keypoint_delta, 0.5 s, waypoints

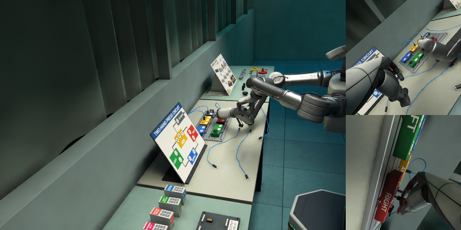R 270 831 1883, -1 31 95, -100 -2 0, 0, tips 18 41 122, 20 61 123, 7 49 68, -11 47 60. L 352 688 1495, 0 100 0, 79 0 -62, 12, tips 16 -30 122, 18 -71 124, 7 -47 80, -11 -44 71. Base. Camera 899, -3 40 92, 100 8 0

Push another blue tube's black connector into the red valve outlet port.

R499506500501501500501501500t502516493i502485491m500500501r500500501 L500500500496501503503501497t500499500i500501500m500500500r500500500 B500500500
